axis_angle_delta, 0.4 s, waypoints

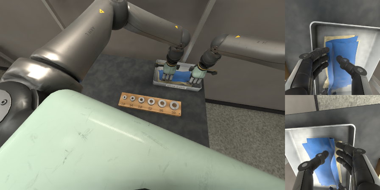R 628 -123 56, 9 3 -100, -97 -22 -9, 19, tips 0 -19 145, 23 17 147, 0 17 147, -23 17 146. L 589 44 56, 10 3 -99, 97 21 10, 19, tips 0 19 145, 23 -17 147, 0 -18 146, -23 -17 147. Base. Camera 114 24 660, 41 18 -90, 39 -92 0

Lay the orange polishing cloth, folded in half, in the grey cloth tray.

right position: 0.7 0.1 9.8; rotation: -0.23 0.97 0.02 5.7; gripper: 1.9; thumb: 0.0 -0.1 0.0; index: 0.0 0.0 0.0; middle: 0.0 0.0 0.0
left position: 0.7 0.1 9.8; rotation: -0.23 0.97 0.01 5.4; gripper: 1.9; thumb: 0.0 0.0 0.0; index: 0.0 0.0 0.0; middle: 0.0 0.1 0.1; ring: 0.0 0.0 0.0
base: 0.0 0.0 0.0
